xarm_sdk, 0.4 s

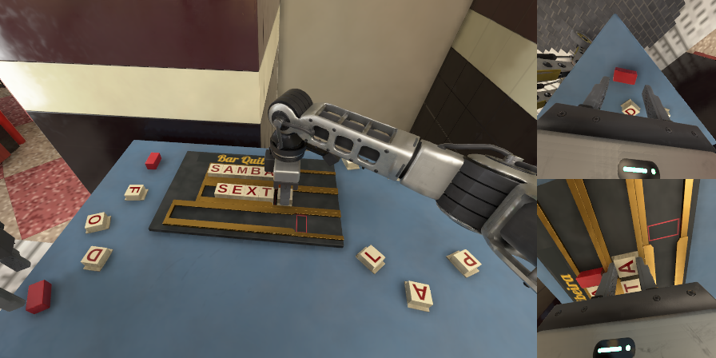R 495 -39 35, 0 0 -100, -100 10 0, 33. L 280 401 67, 0 0 -100, 89 46 0, 59. Base. Head 0 46. Camera 120 0 467, 70 0 -72, 0 -100 0
right.set_servo_cartesian([495.3, -38.5, 34.8, -180.0, -0.2, -95.6])
right.set_gripper_position(253)
left.set_servo_cartesian([279.7, 401.4, 66.7, 179.8, 0.0, 117.3])
left.set_gripper_position(454)
base.move(0.0, 0.0, 0.0)
head.move(0.0, 45.9)

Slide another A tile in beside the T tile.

right.set_servo_cartesian([496.9, -26.5, 33.8, -179.9, -0.1, -95.6])
right.set_gripper_position(168)
left.set_servo_cartesian([279.9, 401.5, 66.6, 179.8, 0.0, 117.3])
